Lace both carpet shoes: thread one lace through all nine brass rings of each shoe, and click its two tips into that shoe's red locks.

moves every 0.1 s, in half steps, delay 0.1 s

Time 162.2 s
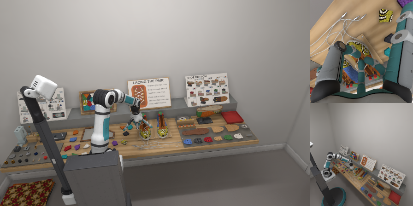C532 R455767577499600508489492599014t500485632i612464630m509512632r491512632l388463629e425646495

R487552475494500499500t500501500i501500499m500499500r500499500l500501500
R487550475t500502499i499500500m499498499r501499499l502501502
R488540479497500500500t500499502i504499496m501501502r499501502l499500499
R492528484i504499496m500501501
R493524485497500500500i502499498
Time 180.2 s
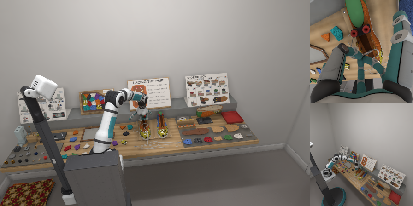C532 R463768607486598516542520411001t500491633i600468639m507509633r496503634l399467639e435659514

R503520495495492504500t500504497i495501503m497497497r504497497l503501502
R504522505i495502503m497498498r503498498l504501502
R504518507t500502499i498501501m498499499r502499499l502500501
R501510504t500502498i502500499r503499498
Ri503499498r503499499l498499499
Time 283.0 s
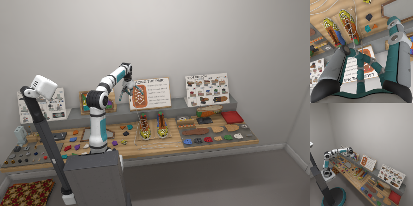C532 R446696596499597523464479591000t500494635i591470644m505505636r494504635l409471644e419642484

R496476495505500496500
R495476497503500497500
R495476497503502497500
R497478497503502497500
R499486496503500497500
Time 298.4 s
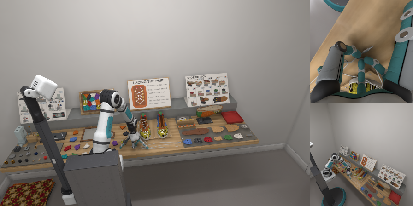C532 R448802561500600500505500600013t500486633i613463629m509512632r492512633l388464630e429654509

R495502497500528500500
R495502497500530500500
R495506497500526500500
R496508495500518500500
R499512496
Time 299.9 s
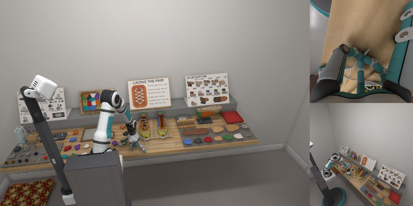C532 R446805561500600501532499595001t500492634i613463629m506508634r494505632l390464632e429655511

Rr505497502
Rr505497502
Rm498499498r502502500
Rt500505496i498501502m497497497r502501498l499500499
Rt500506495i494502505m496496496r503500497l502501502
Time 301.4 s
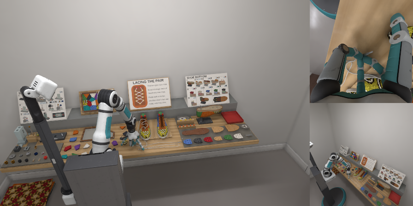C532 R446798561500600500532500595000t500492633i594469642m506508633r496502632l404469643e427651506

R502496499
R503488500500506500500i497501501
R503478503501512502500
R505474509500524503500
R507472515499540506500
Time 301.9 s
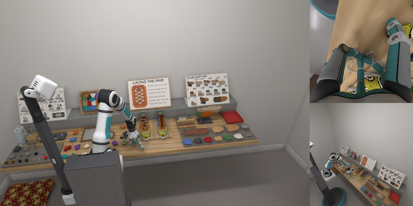C532 R446795562499600500538500592000t500492633i589471645m506508633r496502632l401468640e427650504

R512468524498556507500
R516464528498570510500
R520460533496580511500
R524456535493586511500
R531454537489588512500
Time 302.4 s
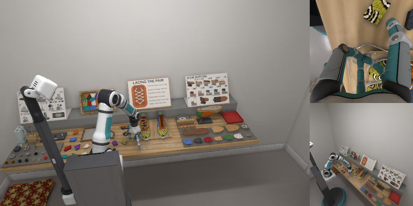C532 R450786569492600500584507554000t500492633i589471645m506508633r495502632l400468640e429650503

R538454536487588513500
R545454535486588514500
R548454536483586514500
R546454537480584514500
R542460538477582514500
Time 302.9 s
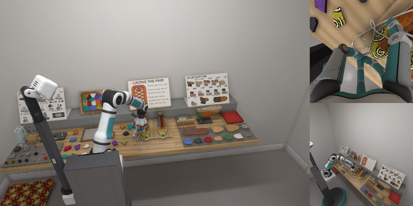C532 R461774579478598498594521474000t500492633i589471645m506508633r495502632l400468640e437654507

R529474541475574513500
R513490547473566512500
R498506554472558510500
R488516554471550509500
R487524547477536506500
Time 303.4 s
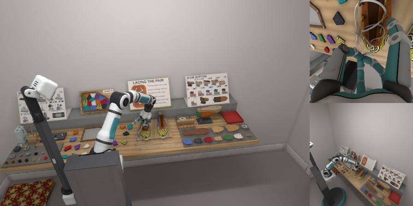C532 R465770591466594493561517423000t500492633i589471645m507508633r495502632l400468640e443663516

R494528536485522504500
R498526523
R500522513
R499510506
hold
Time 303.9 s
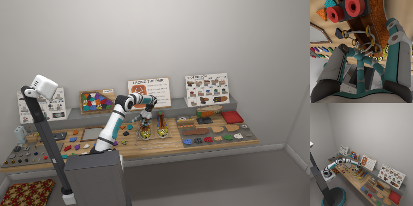C532 R464777600461591488545508411000t500492633i589471645m506508633r495502632l400468640e446675526

hold
Rt500503497i502499499m497497498r503499499l499500499
Ri505499498l498499498
Rt500502498i506498497m498498498r503500499l497499497
Ri507498496l494498496
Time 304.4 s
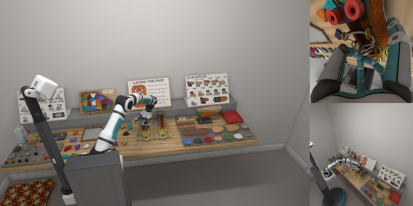C532 R464777600461591489545508411000t500492633i591471644m507508633r495503633l402468641e446675526

Ri506498496l493498495
Rt500503498m497497498r503499499
Rt500504497i501499500m497497497
Ri498500501r504499498l499499499
R497498500i496501503m497496497r504498498l501500500
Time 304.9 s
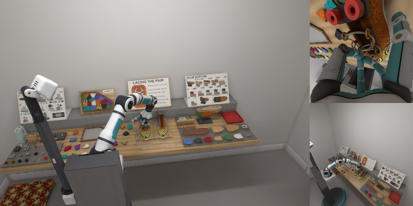C532 R464777600461591489545508411000t500492633i598468640m507508633r495503633l397467638e446675526

Ri494502503l501500501
Ri495502503l501500500
Rt500504497i495502502
Ri497501502m496497497l499500499
R500492497i498501501
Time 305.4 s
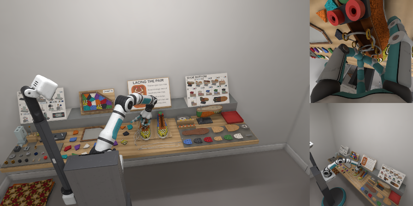C532 R464777601461591489545508411000t500492633i591470644m507507633r496503633l403468642e446675526

R500480497
R498466501499504496500
R498454507498508488500i499500500l496499497
R497454515502510483500
R497460528506510479500
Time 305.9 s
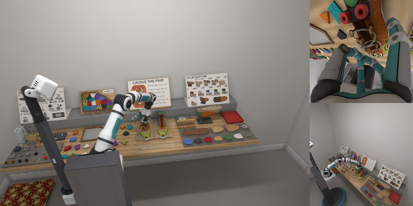C532 R464768603467594490541505409000t500492633i589471645m507508633r495503633l405469643e443671524

R497468544514508476500t500503498m497498498r503499499
R497472559522506474500t500502498i505498498l493497495
R495478566525506474500i508497496m498498498r503500499l491497494
R496482571521508475500i509497495l490497493
R499490574511510478500i507498496
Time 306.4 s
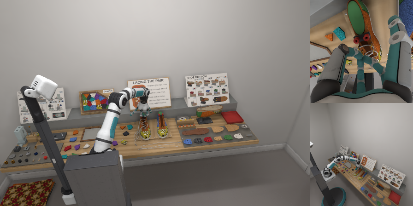C532 R464762617487599507537511408000t500491633i594469642m507508633r495503633l400468640e437667523

R502500574500512482500t500502498i505499497
R503506570491514486500m498498498l497499498
R503508560487514490500i502499499
R504512543486510493500
R502518522492506496500t500502498
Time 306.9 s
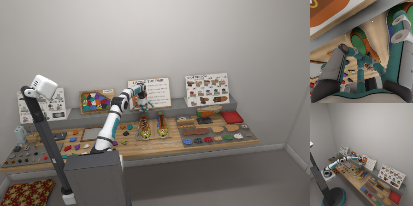C532 R465764636501600501527500404000t500491633i601467638m507508633r495503633l394466635e435687539

R499522506r503501500
R499520498
R496518498
R490514498m499498498r502501499
R486512496
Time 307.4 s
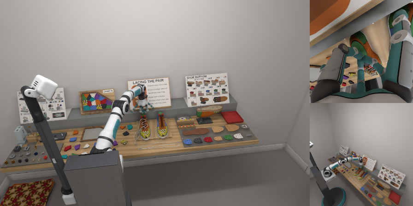C532 R465769637502600499526499403001t500491633i601467638m507508634r496503633l394466635e435691541

R485510494t500501498
R486512496499500498500
R490512498
R493514498r502500500
R495512497
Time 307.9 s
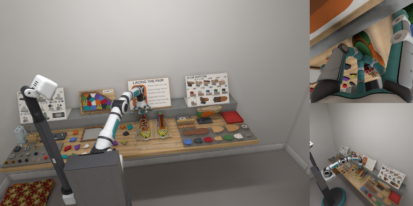C532 R461773637503600499526498403001t500491633i601467638m508507633r495504632l394466635e434691541

R496510495i501500499r502501500
Rt500498499i505499496m500501499r499504500l498499498
Rt500495500i510497492m502504500r496508500l495498495
Rt500494500i510497492m502505500r496509500l494498494
Rr497507500
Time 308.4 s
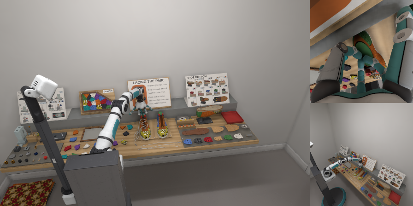C532 R461775637503600499526498403010t500486632i609464632m509510632r493510632l390464632e434691541

hold
R499494498m500501500r499501500
R499484498i501500499
R499480498502506499500t500501500
R500484497502516499500m499500500
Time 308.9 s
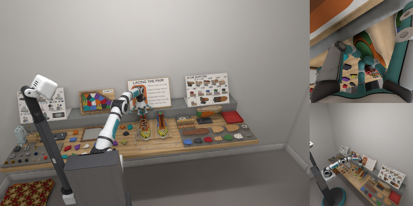C532 R461773637503600499524499403015t500485632i612464629m510512632r491513632l388463629e433690540

R500492497500522500500r501499500
R500496497501526502500
R500498497501528502500
R500496497500526500500
R500496497500520500500
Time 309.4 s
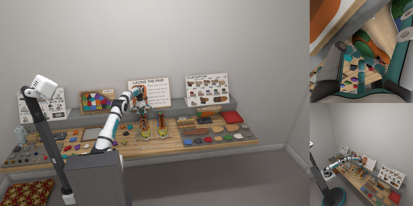C532 R461772637502600499501499400013t500485632i613464629m509512632r492512632l388463629e434690540

R500498497502510499500
hold
R499498498500500500500
hold
R500498497
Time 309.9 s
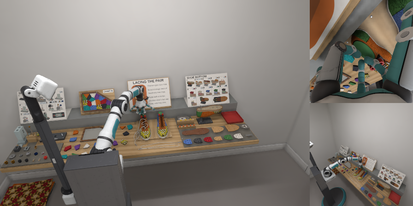C532 R461772637503600499496500400013t500485632i613464629m509512632r492512632l388463629e433690540

hold
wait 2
R500486497500496500500
R501478494500490500500
R501480492503478500500
R501488486503464500500
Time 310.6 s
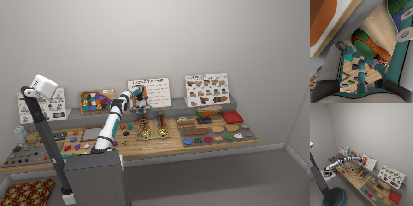C532 R461769636503600500502500400013t500485632i613464629m509512632r492512632l388463629e433687539

R503492479503446500500
R505494475504432499500
R505494472506420498500
R506494469506412498500
R504494468507408496500
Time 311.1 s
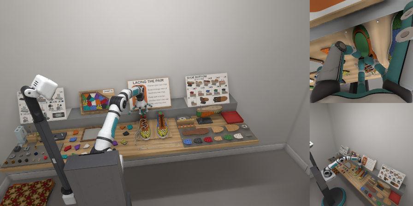C532 R462768632502600504551503414013t500485632i613464629m509512632r492512632l388464629e433679534

R506494466507408496500
R506496466508408494500
R507498468508408491500
R506500469508408491500
R506502466510408490500
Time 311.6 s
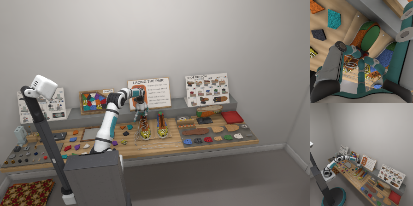C532 R464767623500599514600501491013t500485632i613464629m509512632r492512632l388464629e434667524

R506504466510408487500
R506502466510408487500
R507502468508410485500
R507504468510412484500
R505506472510412484500
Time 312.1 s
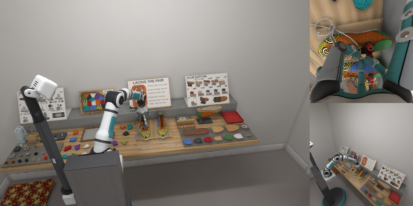C532 R465768615498598522572486568013t500485632i613464629m509512632r492512632l388464629e434660516

R504506473509410482500
R505506475509410480500
R504506476509410480500
R504506476508410478500
R505508475508410478500
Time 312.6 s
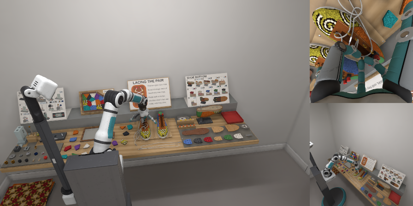C532 R466771609495596527496473596013t500485632i613464629m509512632r492512632l388464629e435657512

R505506478509418480500
R503504482509430482500
R501504486506444485500
R503506487504458489500
R501510492502476493500
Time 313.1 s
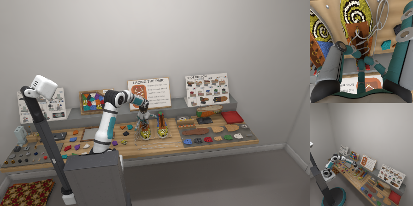C532 R467773604493595529434473570013t500485632i613464629m509512632r492512632l388464629e436656510

R501514494502488496500
R500512497
R500504497
hold
hold
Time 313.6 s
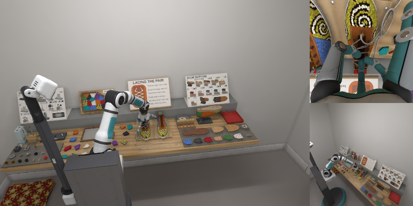C532 R468775604492595529428474564013t500485632i613464629m509512632r492512632l388464629e436656511

hold
R495508491503500500500
R490518485504498499500
R489524483506498498500
R490524488
R494522492502500499500
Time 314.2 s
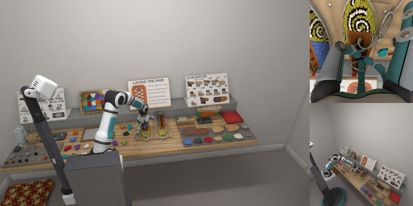C532 R466779602493594533427473563013t500485632i613464629m507512631r492512632l388464629e436656510

R496524498m503500503
R498526501m504500505
R498530501m506501507
hold
R503526500t500502499i500500501m507502507r502500499l500500501
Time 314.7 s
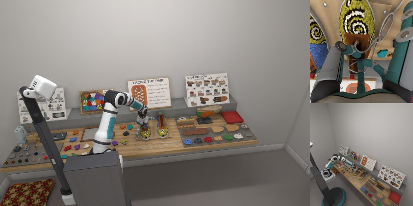C532 R465780602493594534427472562011t500485632i613464629m503511625r490511632l388464629e436656511

Rt500504498i497501503m505501506r504498498l502501502
Rt500506496i494502505m504499505r505496497l506502505
Ri494502505l506502505
Ri494502505l506502505
Ri494502505m503499506r504498498l506502505
